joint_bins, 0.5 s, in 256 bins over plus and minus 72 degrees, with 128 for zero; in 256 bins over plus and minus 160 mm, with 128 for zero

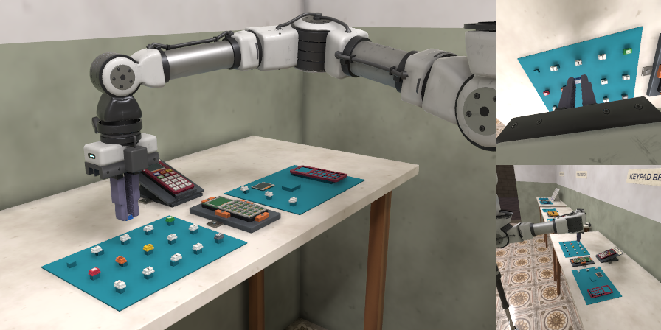R joints 17 101 -96 89 101 -84 71, 741 254 71, 0 0 -100, 0 -100 0, 12. Torso joints 599. Base. Camera 75 740 386, 61 -74 -29, -77 -64 -1

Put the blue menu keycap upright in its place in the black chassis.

164 130 131 156 127 131 120 24 128 128 128 128
